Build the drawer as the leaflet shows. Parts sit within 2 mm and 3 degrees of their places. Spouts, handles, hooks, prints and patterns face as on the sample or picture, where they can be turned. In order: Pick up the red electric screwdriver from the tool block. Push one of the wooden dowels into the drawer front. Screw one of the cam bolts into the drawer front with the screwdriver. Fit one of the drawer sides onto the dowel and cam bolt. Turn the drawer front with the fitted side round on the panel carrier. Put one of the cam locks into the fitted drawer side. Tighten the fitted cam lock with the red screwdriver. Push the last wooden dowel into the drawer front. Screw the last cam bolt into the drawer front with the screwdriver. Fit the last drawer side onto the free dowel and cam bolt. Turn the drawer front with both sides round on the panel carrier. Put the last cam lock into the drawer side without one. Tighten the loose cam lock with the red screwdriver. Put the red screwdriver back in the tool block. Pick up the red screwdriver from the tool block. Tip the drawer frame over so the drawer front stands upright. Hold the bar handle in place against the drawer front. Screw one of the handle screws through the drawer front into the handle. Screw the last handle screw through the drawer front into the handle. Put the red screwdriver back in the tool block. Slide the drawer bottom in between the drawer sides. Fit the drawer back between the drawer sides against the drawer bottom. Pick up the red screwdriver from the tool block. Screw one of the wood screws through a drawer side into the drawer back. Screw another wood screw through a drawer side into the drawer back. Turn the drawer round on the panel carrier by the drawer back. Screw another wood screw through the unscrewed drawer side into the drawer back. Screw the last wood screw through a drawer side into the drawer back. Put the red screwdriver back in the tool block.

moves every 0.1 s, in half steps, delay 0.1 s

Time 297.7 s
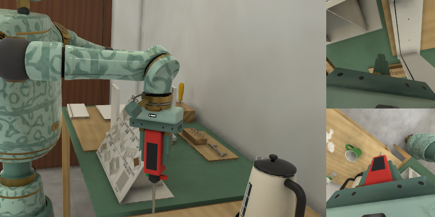C516 R500588443504600499407504537042e426533434 L501612629506600493516506599000e441567676

E608505
E581504
E552502
hold
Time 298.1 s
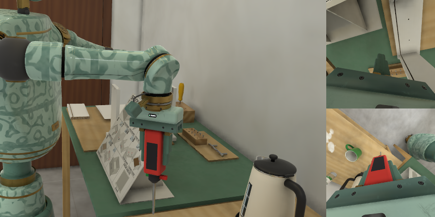C516 R500588443504600499407504537042e426533434 L501612629506600493516506599000e441567676

hold
hold
hold
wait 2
L498498501
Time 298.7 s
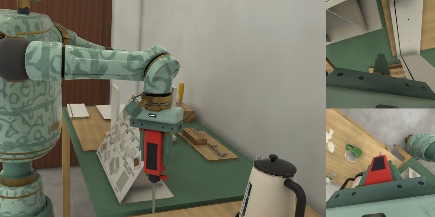C516 R500588443504600499407504537042e426533434 L501612629506600493516506599000e441567676

L493494504500508500500
L487488510502516499500
L480482513503524501500
L476476518503530501500
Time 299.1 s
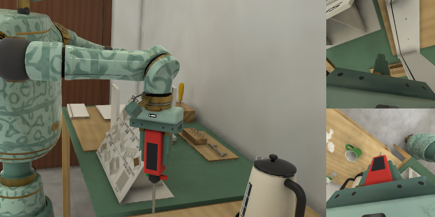C516 R500588443504600499407504537042e426533434 L499610631506600494524505597000e440566677

L470470521503534501500
L465466524503538501500
L462460526503538501500
L455458527503538501500
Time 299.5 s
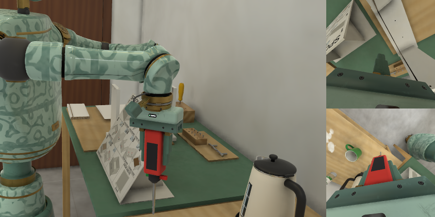C516 R500588443504600499407504537042e426533434 L492603636504600495551502586000e434560683

L449460528503540501500
L446462530503540501540
L438464532504538503540
L429468533502538503540
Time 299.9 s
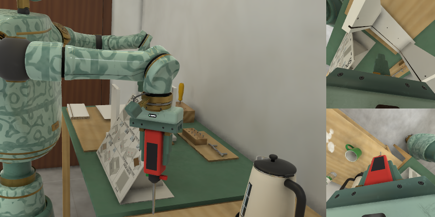C516 R500588443504600499407504537042e426533434 L482595641503600497572500570012e428554688

L418476534501538502516
L412482535503538501500
L414488531503534501500
L423494527501528502500
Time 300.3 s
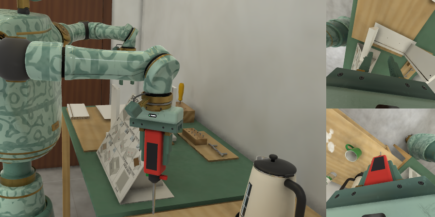C516 R500588443504600499407504537042e426533434 L463591649501600499590500544043e406535695

L440496520501522502500
L458498514501514502500
L477498508500508500500
hold
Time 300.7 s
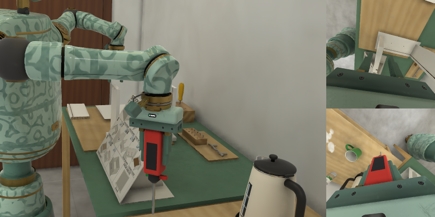C516 R500588443504600499407504537042e426533434 L453590652500600500594500533043e396526694

L498500501
hold
hold
hold
L498516501
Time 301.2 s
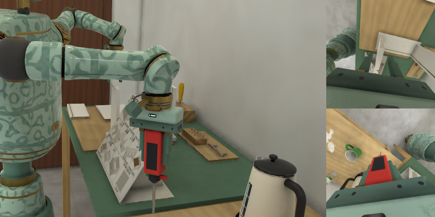C516 R500588443504600499407504537042e426533434 L453590652500600499594500533043e395525694

L499532503
L499540503503500501500
L498544501
L498544501
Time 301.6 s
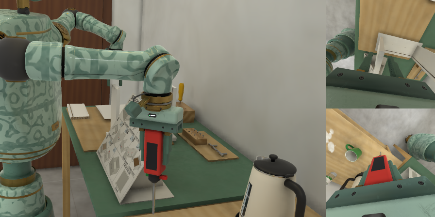C516 R500588443504600499407504537042e426533434 L453597652500600500594500533043e397527694

L498542501
L498538501
L498530501502498499500
L498516501
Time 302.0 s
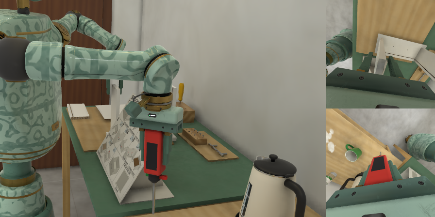C516 R500588443504600499407504537042e426533434 L453605652500600500594500533043e399529695

hold
hold
L498498501500500500460
L498500501500500500460
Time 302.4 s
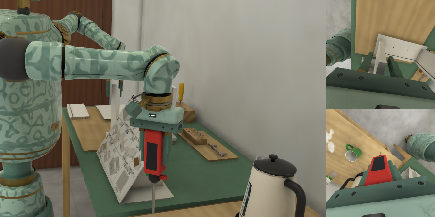C516 R500588443504600499407504537042e426533434 L453607652500600501594499534041e399530695

L500500500500500500474
hold
hold
hold
L502500512498508501500
